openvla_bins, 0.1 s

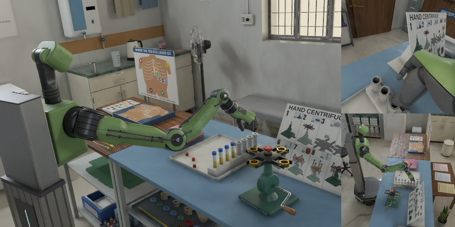R 357 72 1608, 22 76 61, 92 4 -39, 23, tips 15 21 124, 15 73 125, 7 44 74, -10 41 66. Base. Camera 791, -10 -94 -33

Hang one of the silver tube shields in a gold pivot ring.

129 128 130 128 128 128 59 128 128 128 128 128 128 128 128 128 128 128 128 128 128 128
